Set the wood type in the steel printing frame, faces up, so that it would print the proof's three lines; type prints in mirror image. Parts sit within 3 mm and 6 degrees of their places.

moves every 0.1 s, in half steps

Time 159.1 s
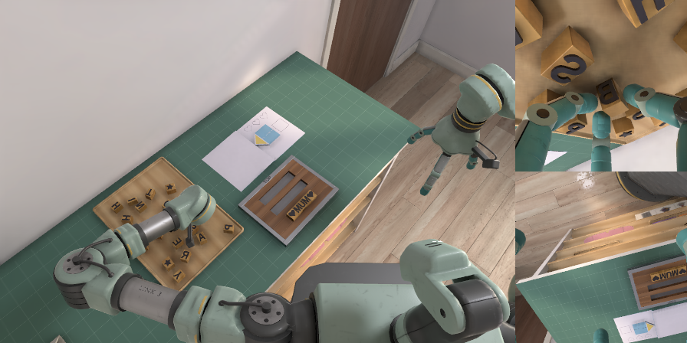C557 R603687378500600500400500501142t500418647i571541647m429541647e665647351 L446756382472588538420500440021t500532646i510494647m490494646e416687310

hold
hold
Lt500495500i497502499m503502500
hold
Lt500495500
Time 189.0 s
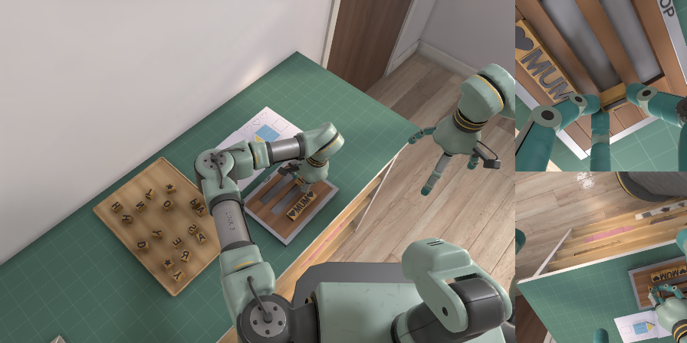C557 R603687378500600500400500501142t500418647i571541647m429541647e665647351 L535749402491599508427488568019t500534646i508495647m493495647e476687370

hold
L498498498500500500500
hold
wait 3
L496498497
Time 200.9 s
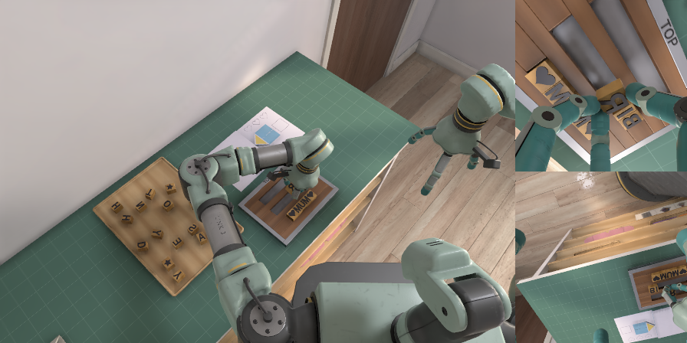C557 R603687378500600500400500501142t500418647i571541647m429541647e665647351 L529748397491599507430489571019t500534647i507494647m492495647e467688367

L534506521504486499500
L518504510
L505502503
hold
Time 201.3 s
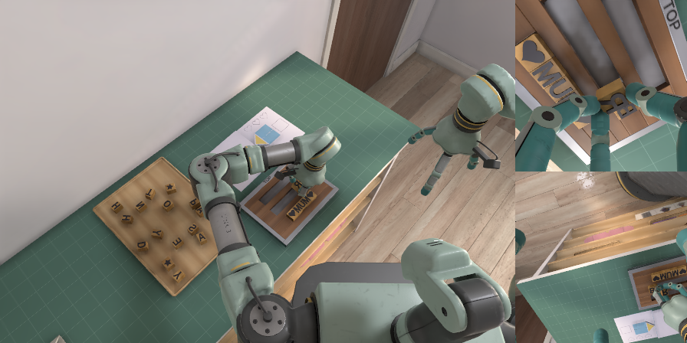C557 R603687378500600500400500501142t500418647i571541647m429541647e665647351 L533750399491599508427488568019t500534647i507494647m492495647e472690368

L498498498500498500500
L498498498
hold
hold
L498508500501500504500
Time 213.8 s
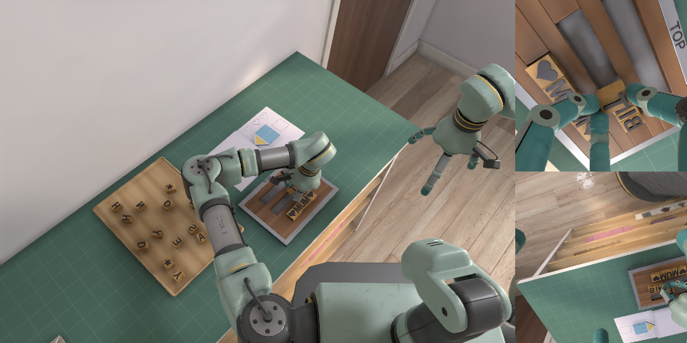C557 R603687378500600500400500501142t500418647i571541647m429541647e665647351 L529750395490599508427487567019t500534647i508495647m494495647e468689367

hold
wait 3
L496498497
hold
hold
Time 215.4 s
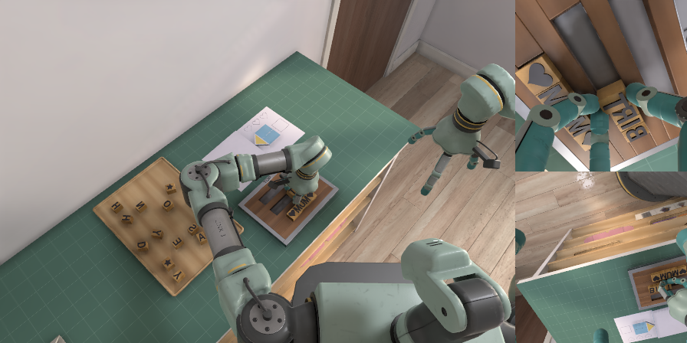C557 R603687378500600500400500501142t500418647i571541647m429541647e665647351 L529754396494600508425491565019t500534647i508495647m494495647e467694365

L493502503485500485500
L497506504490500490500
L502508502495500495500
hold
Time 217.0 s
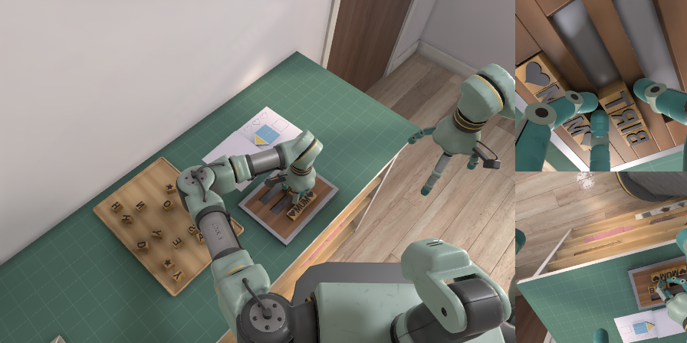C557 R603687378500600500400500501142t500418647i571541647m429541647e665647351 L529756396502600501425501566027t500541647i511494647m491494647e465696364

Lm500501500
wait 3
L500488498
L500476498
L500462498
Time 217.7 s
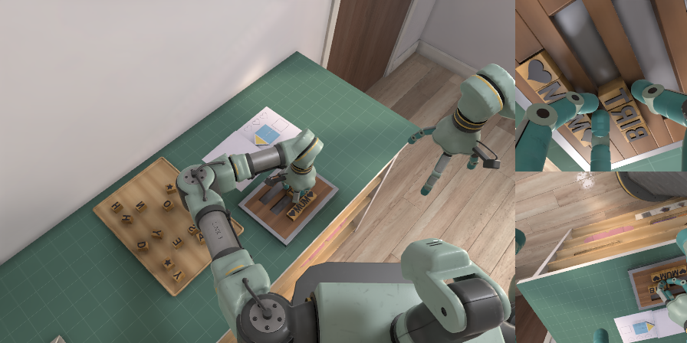C557 R603687378500600500400500501142t500418647i571541647m429541647e665647351 L529754396502600501425501566026t500540647i510494647m491494647e465695364

L496456497
L487456495500498500500m499500500
L471462494500496500500
L443472490500490500500
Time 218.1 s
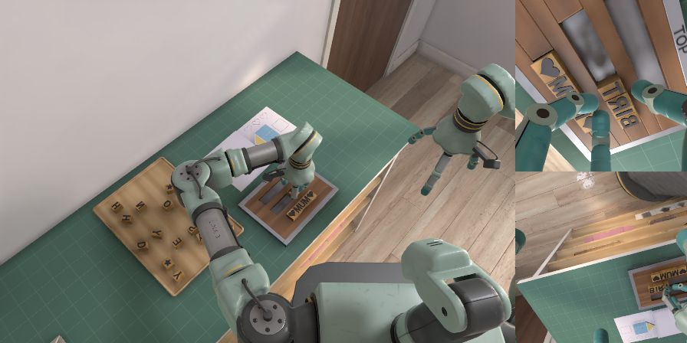C557 R603687378500600500400500501142t500418647i571541647m429541647e665647351 L527747396502600501424501565026t500540647i510494647m490494647e463691364

L413482484500486500500
L380490479498482500500
L358496476498478500500
L346498474498476500500
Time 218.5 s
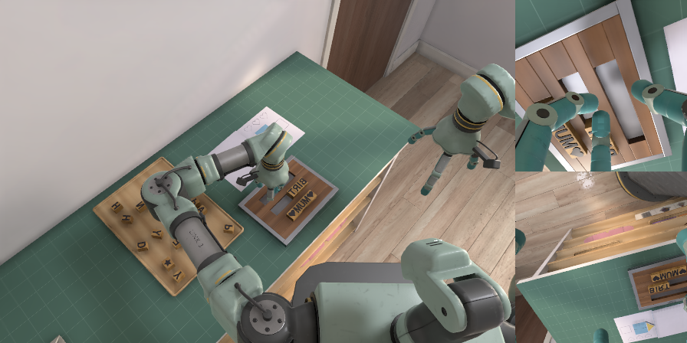C557 R603687378500600500400500501142t500418647i571541647m429541647e665647351 L506746393502600500417501556026t500540647i510494647m490494647e449689356

L342498473500476500500
L344498474500476502500
L344498474500476502500
L344498474500476502500
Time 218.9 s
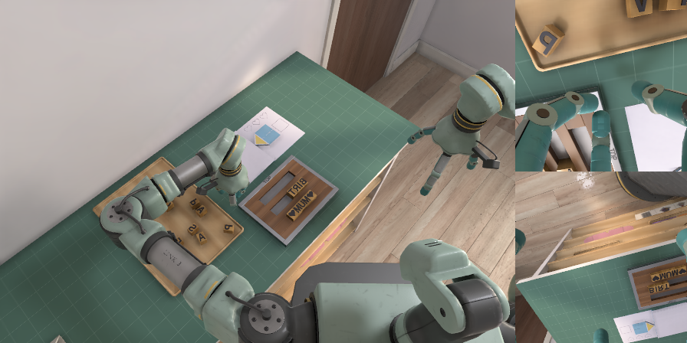C557 R603687378500600500400500501142t500418647i571541647m429541647e665647351 L479746388502600500410501543026t500540647i510494647m490494647e431687339

L342498473500476502500
L342496473500476502500
L344496474500476502500
L345498472500474502500
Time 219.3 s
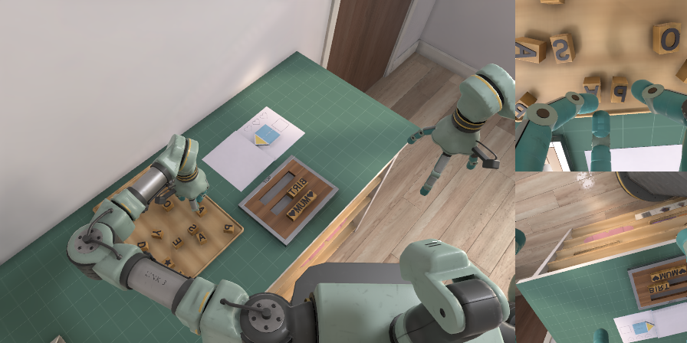C557 R603687378500600500400500501142t500418647i571541647m429541647e665647351 L452746384501600500405501530026t500540647i510494647m490494647e421684322

L346502472500474502500
L348504472500476502500
L354506476500478502500
L368508476500480502500
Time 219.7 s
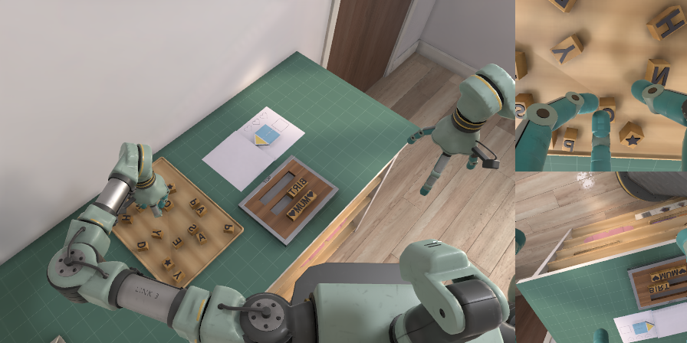C557 R603687378500600500400500501142t500418647i571541647m429541647e665647351 L425747379501600500401501516026t500540647i510494647m490494647e416682310

L384510480500482502500
L411510484500486502500
L435508486502490502500
L463506492502494500500
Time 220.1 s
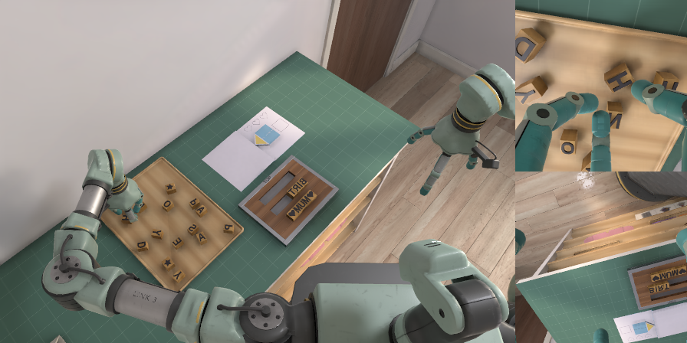C557 R603687378500600500400500501142t500418647i571541647m429541647e665647351 L410749377500600500400500508026t500540647i510494647m490494647e415681307

L481502494
L495500497500498500500
hold
hold
hold
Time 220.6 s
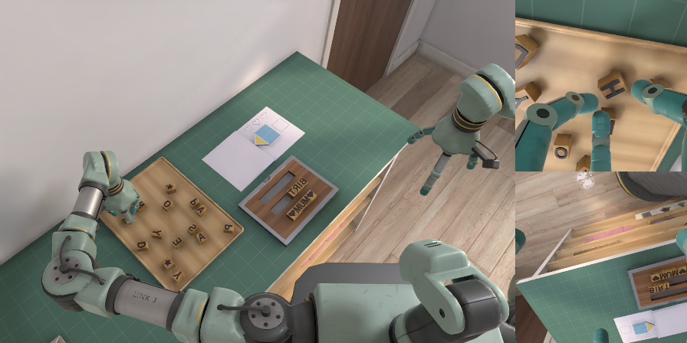C557 R603687378500600500400500501142t500418647i571541647m429541647e665647351 L408750376500600500400500506026t500540647i510494647m490494647e415682306

hold
hold
L504496499
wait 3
L505500497
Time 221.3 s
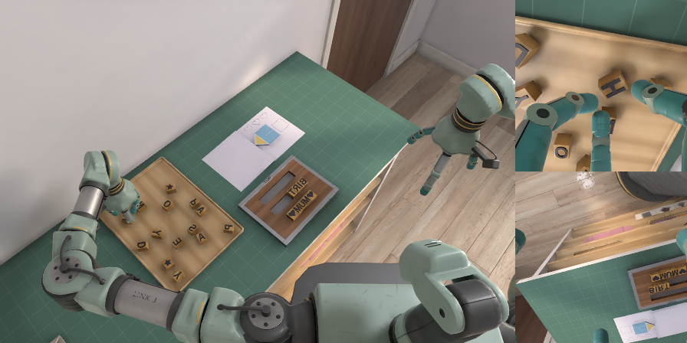C557 R603687378500600500400500501142t500418647i571541647m429541647e665647351 L408750377500600500400500506026t500540647i510494647m490494647e415682307

L507506495
L507512495
L505516495
L505520497
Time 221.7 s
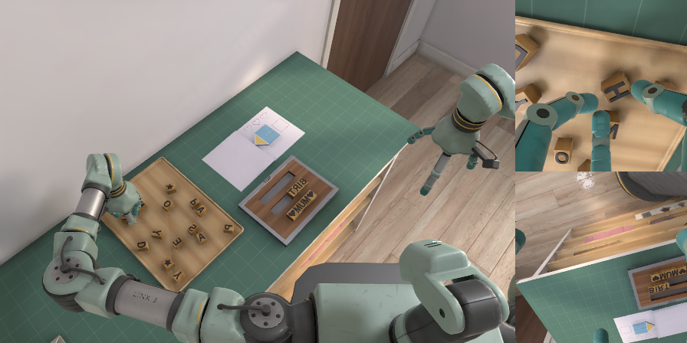C557 R603687378500600500400500501142t500418647i571541647m429541647e665647351 L409753376500600500400500506026t500540647i510494647m490494647e415682306

L502520498
L502518498
L502514498
hold
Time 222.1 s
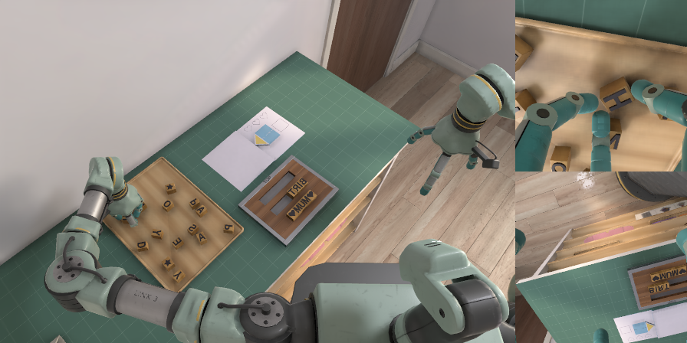C557 R603687378500600500400500501142t500418647i571541647m429541647e665647351 L409756376500600500400500506026t500540647i510494647m490494647e415683307

hold
hold
hold
Lt500494500i497502500m503502500
hold
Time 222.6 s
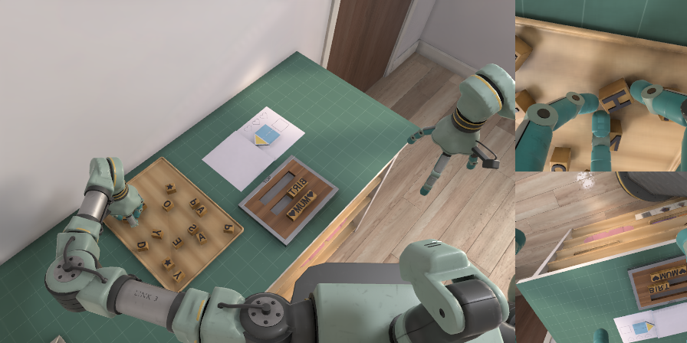C557 R603687378500600500400500501142t500418647i571541647m429541647e665647351 L409756376500600500400500506023t500538647i509495647m491495647e415683307

hold
Lt500496500m503502499
Lt500493499i497502499m504503498
Lt500491498i496503498m505504497
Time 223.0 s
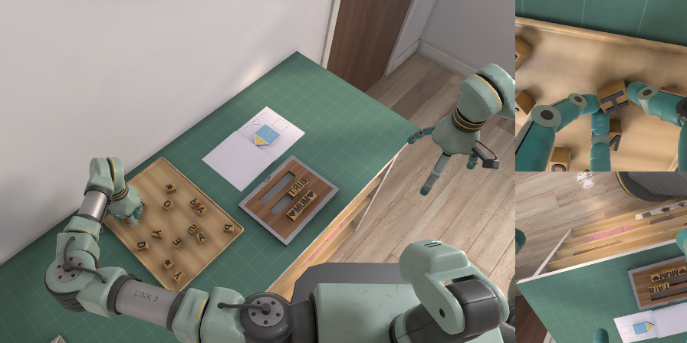C557 R603687378500600500400500501142t500418647i571541647m429541647e665647351 L409756376500600500400500506020t500535647i508495647m492494647e415683307

Lt500490497i495504497m504505497
Li495505497m504506497
Lt500491497i495506496m503507496
hold
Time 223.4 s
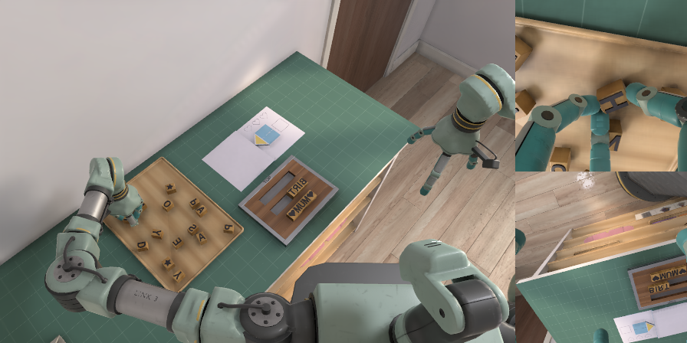C557 R603687378500600500400500501142t500418647i571541647m429541647e665647351 L409756376500600500400500506019t500534647i507495647m492495647e415683307

hold
L502486498
L503474496
L500460498
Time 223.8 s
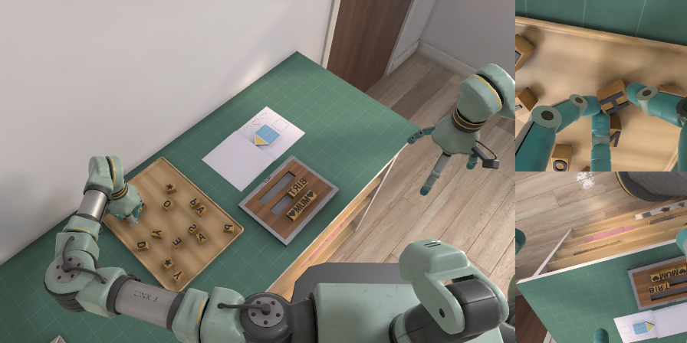C557 R603687378500600500400500501142t500418647i571541647m429541647e665647351 L409754376500600500400500506019t500535647i506495646m492495647e415683307

L505454497
L516452499500502502500
L535456501502506502500
L564468507502512502500
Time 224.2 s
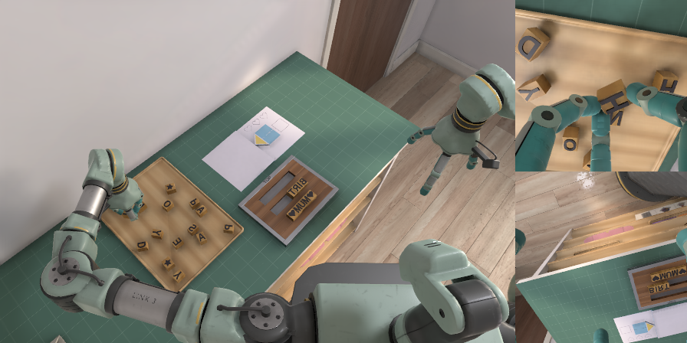C557 R603687378500600500400500501142t500418647i571541647m429541647e665647351 L412747377500600500400499508019t500535647i506495646m492495647e415681306

L594480509502516502500
L630490515502522502500
L654494518504526503500
L670496519504528503500e522514562
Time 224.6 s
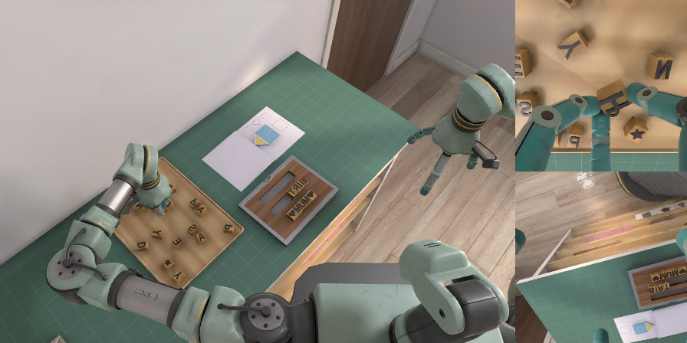C557 R603687378500600500400500501142t500418647i571541647m429541647e665647351 L434746380498600502402497521019t500535647i506495646m492495647e416682310

L674498518503528505500e531518578
L674498520501528504500e542518595
L674498520501528504500e552520605
L674498520501528504500
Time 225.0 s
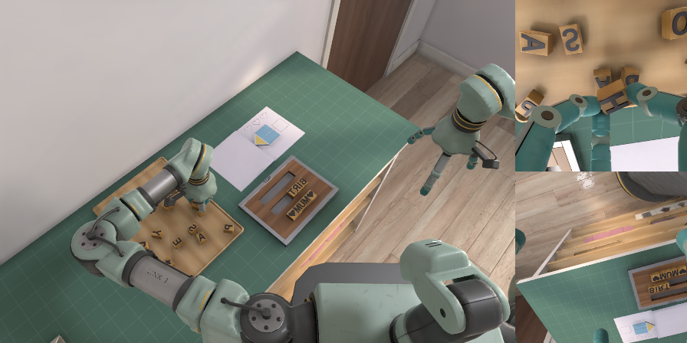C557 R603687378500600500400500501142t500418647i571541647m429541647e665647351 L464746384495600504407494537019t500535647i506495646m492495647e422685324

L674496518503528505500
L674498518503528505500
L674500518501530504500
L670504519501528504500
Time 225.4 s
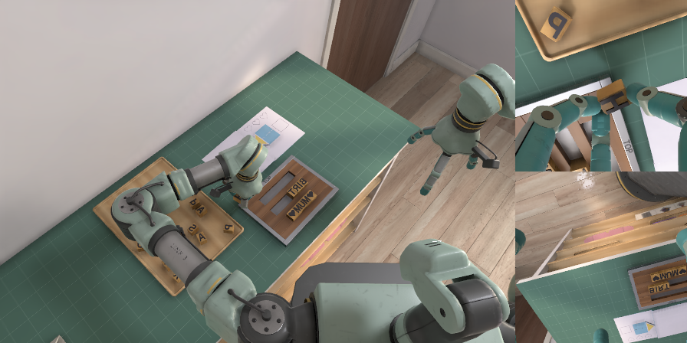C557 R603687378500600500400500501142t500418647i571541647m429541647e665647351 L494746388493600506415491553019t500535647i506495646m492495647e436688344

L664508518501528504500
L648510517502524502500
L628512513502522502500
L598510510502516502500
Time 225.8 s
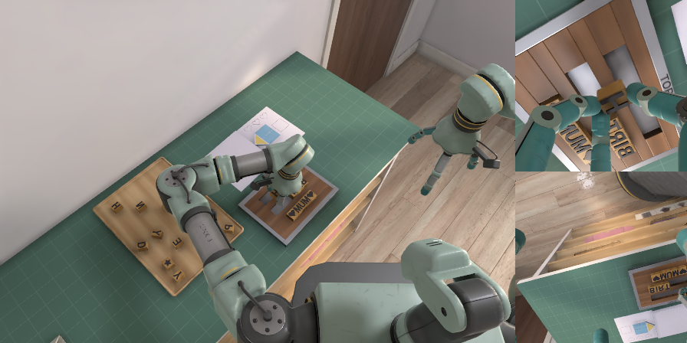C557 R603687378500600500400500501142t500418647i571541647m429541647e665647351 L519748391491599507424489564019t500535647i506495646m492495647e456690360

L572510507502512502500
L542508503
L522504501502504500500
hold
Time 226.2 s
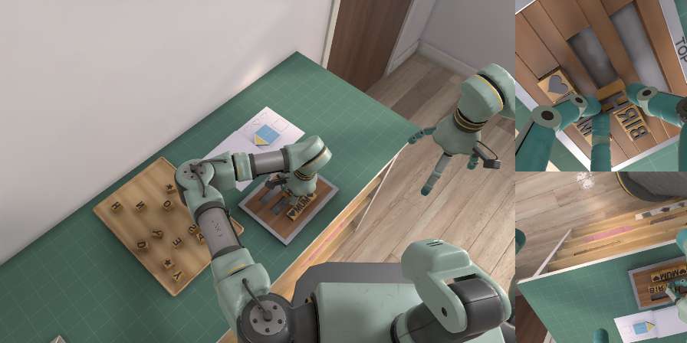C557 R603687378500600500400500501142t500418647i571541647m429541647e665647351 L526750392491599508427487567019t500535647i506495646m492495647e465691365

hold
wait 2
L500498498
L500504500498500498500
L498514502496498497500
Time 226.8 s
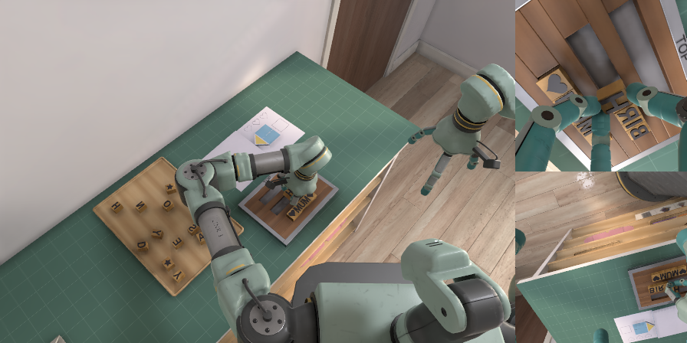C557 R603687378500600500400500501142t500418647i571541647m429541647e665647351 L527750392491599508427488567019t500535647i506495646m492495647e465691365

L496520501495498497500
L496520499496498497500
L500514498
L503508496
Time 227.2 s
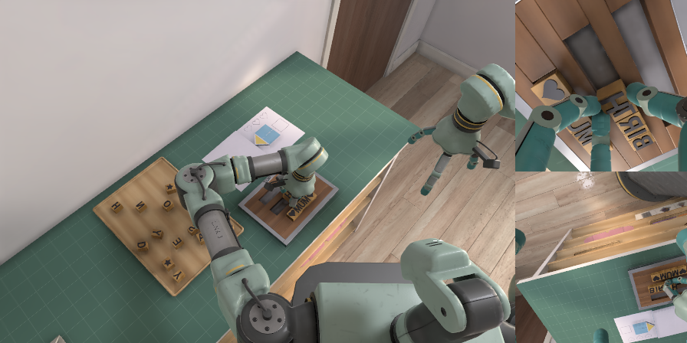C557 R603687378500600500400500501142t500418647i571541647m429541647e665647351 L526754393493600506426491567019t500535647i506495646m492495647e465694364

L501502496497500495500
L498498500488500487500
L495500503485500483500
L495504503487500485500
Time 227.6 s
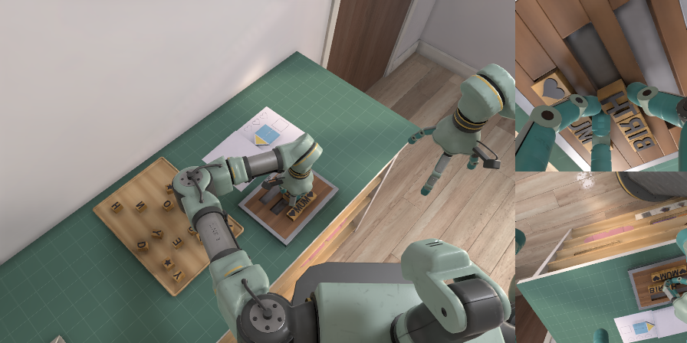C557 R603687378500600500400500501142t500418647i571541647m429541647e665647351 L526754393499600500426500567019t500535647i506496646m492496646e463696363

L498506502
L502506500
L504502501
hold
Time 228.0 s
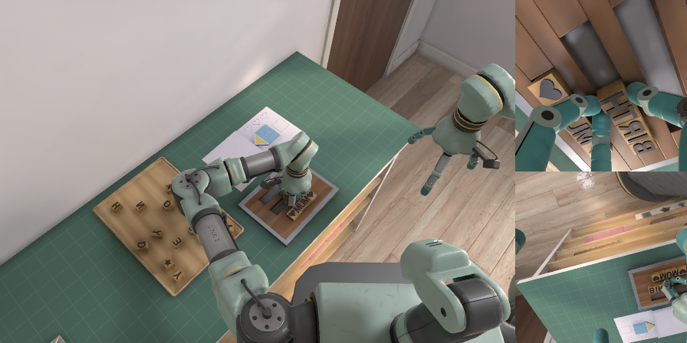C557 R603687378500600500400500501142t500418647i571541647m429541647e665647351 L526756393502600498426502567019t500535647i506496646m492496646e463697362

L502498498
hold
hold
Lt500507500i503498500m497498500
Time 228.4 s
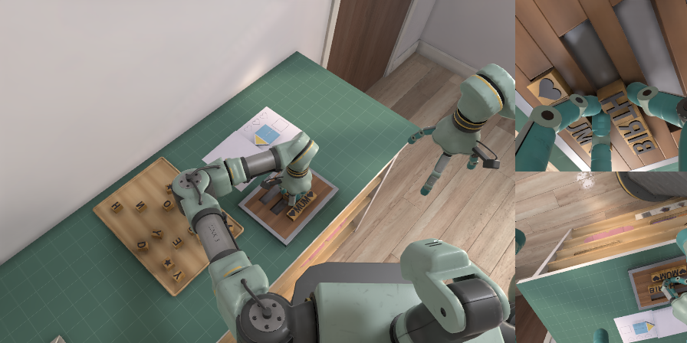C557 R603687378500600500400500501142t500418647i571541647m429541647e665647351 L526756393501600498426502567019t500535647i506496646m492496646e463697363

hold
Lt500507500
Lt500505499i503498500
Lt500500499i502499500
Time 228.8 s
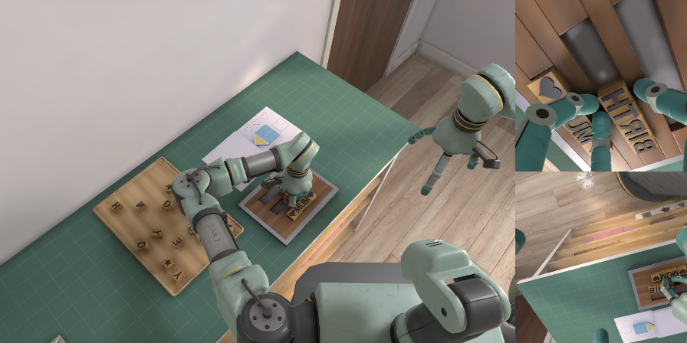C557 R603687378500600500400500501142t500418647i571541647m429541647e665647351 L527756393502600498426502567029t500543646i510494646m489494646e463697363

Lt500498500i501500500m501500500
Lt500497501
hold
hold
Lt500499500
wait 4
L496498497
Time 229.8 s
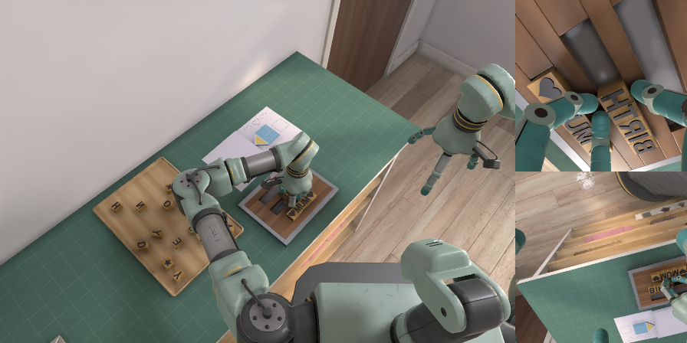C557 R603687378500600500400500501142t500418647i571541647m429541647e665647351 L527756393502600498426502567026t500540647i510494646m490494646e463697363

hold
hold
hold
L498488498
L498478498
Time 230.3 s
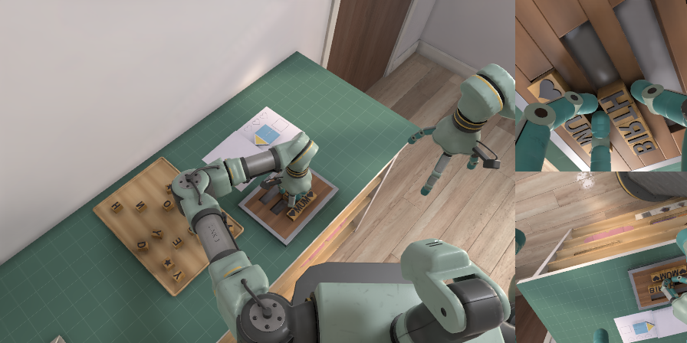C557 R603687378500600500400500501142t500418647i571541647m429541647e665647351 L526756393502600498426502567026t500540647i510494646m490494646e462697362

L500464498
L499458496
L488456491500498500500
L472460488500494500500
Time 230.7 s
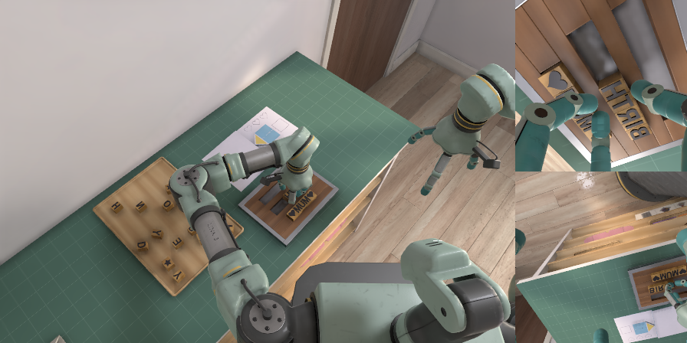C557 R603687378500600500400500501142t500418647i571541647m429541647e665647351 L526749393502600498426502567026t500540647i510494646m490494646e462693363

L443472478500486500500
L416482470500478500500
L386492460500468502500
L365496451498464502500
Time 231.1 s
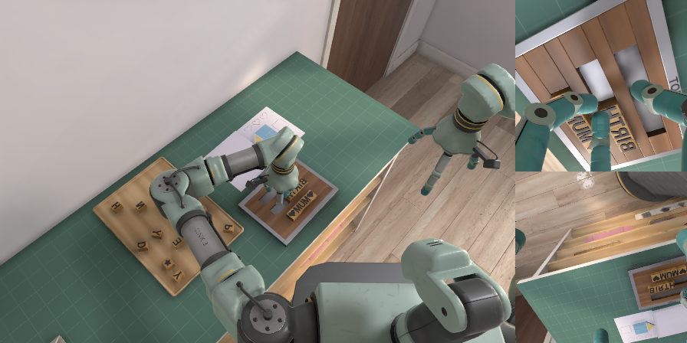C557 R603687378500600500400500501142t500418647i571541647m429541647e665647351 L513746389502600499419502558026t500540647i510494646m490494646e450691356

L354498445498460502500
L348498444500460500500
L348498444500458502500
L348498446500460502500
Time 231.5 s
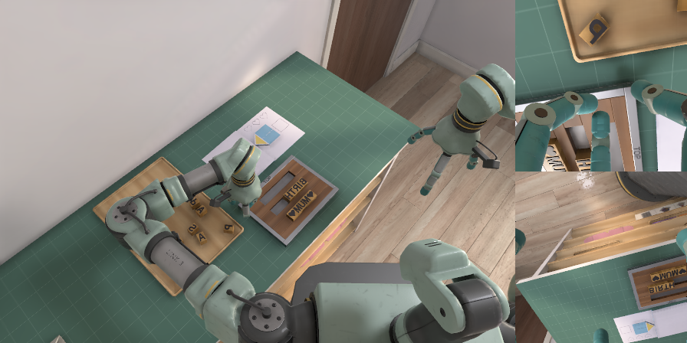C557 R603687378500600500400500501142t500418647i571541647m429541647e665647351 L488746379502600499407502537026t500540647i510494646m490494646e431690337

L350498444500460502500
L350498446500460502500
L350498444500458502500
L350500444500458502500
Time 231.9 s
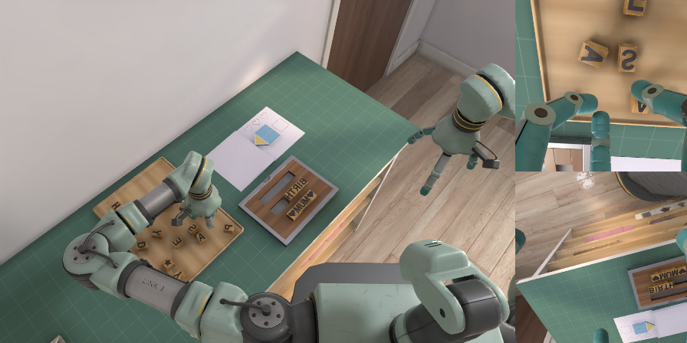C557 R603687378500600500400500501142t500418647i571541647m429541647e665647351 L461746370501600499401501513026t500540647i510494646m490494646e418686315

L354504447502460502500
L358508448502462502500
L373508453502466502500
L390508459502470502500
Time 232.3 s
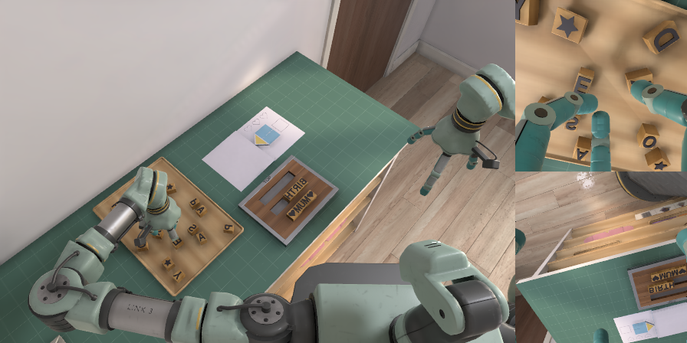C557 R603687378500600500400500501142t500418647i571541647m429541647e665647351 L436748361501600500401501490026t500540647i510494646m490494646e412679296

L415510468500476502500
L438510475500482502500
L464508484500490500500
L482504490
